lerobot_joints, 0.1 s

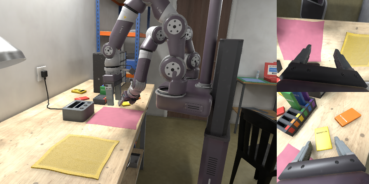R joints -50 26 55 87 99 -47 164, 395 -41 171, 57 -44 -70, -61 -79 0, 75. L joints 14 2 25 125 -1 32 -6, 299 254 288, -8 -1 -100, -13 99 0, 76. Torso joints 777. Base. Camera -132 966 562, 39 -88 -27, -91 -41 4
{"right_j1.pos": -49.7, "right_j2.pos": 26.2, "right_j3.pos": 55.3, "right_j4.pos": 86.6, "right_j5.pos": 98.8, "right_j6.pos": -46.6, "right_j7.pos": 163.5, "right_grip.pos": 80, "left_j1.pos": 14.4, "left_j2.pos": 2.4, "left_j3.pos": 25.1, "left_j4.pos": 125.4, "left_j5.pos": -1.3, "left_j6.pos": 31.6, "left_j7.pos": -5.8, "left_grip.pos": 81, "t1.pos": 776.6, "forward.pos": 0.0, "left.pos": 0.0, "turn_left.pos": 0.0}

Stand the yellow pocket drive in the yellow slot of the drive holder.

{"right_j1.pos": -49.3, "right_j2.pos": 26.3, "right_j3.pos": 55.3, "right_j4.pos": 86.6, "right_j5.pos": 98.9, "right_j6.pos": -45.6, "right_j7.pos": 163.1, "right_grip.pos": 81, "left_j1.pos": 14.4, "left_j2.pos": 2.3, "left_j3.pos": 25.0, "left_j4.pos": 125.3, "left_j5.pos": -1.3, "left_j6.pos": 31.8, "left_j7.pos": -5.8, "left_grip.pos": 81, "t1.pos": 776.0, "forward.pos": -0.1, "left.pos": 0.0, "turn_left.pos": 0.0}
